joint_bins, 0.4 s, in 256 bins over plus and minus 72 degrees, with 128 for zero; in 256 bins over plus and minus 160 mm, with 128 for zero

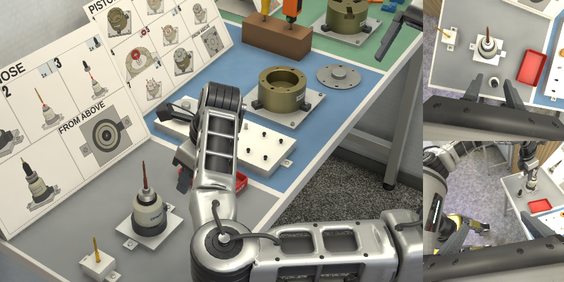R joints 76 47 -28 130 -61 86 -2, 275 -78 1197, 3 74 -67, 100 2 6, 110. L joints 89 51 -80 102 -104 90 58, 507 243 1009, 30 4 -95, 14 -99 0, 44. Torso joints 408. Camera -112 851 1815, 53 -56 -64, -73 -68 -1

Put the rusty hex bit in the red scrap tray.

128 128 128 128 128 128 128 255 117 142 124 143 79 98 142 70 128
